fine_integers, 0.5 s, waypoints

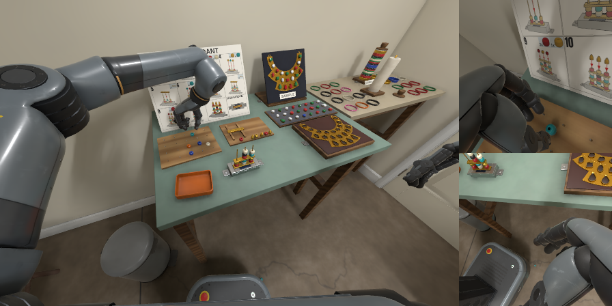R 265 -435 1014, -60 47 -65, 79 25 -56, 96, tips 17 -13 122, 29 106 123, 6 107 125, -18 107 121. L 631 131 908, 0 0 -100, -20 -98 0, 23, tips 17 -27 123, 25 -66 124, 6 -67 124, -13 -40 67. Base. Head -2 46. Camera 131 -3 1268, 69 -2 -72, -4 -100 0
26547,-43468,101449,-15340,-16819,861,9600,1686,-1270,12194,2906,10598,12349,560,10701,12461,-1797,10681,12107,63124,13079,90769,-31250,3174,-55,2349,1685,-2656,12331,2528,-6634,12430,560,-6675,12408,-1310,-4021,6659,0,0,0,-363,8038

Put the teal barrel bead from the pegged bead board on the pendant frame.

26511,-43465,101465,-15336,-16818,855,9600,1682,-1267,12194,2905,10594,12350,560,10697,12462,-1797,10676,12109,63220,13099,89785,-31086,4496,-118,1979,1685,-2956,12331,2528,-6534,12430,560,-6575,12408,-1325,-4073,6704,5,-2,2,-361,8042
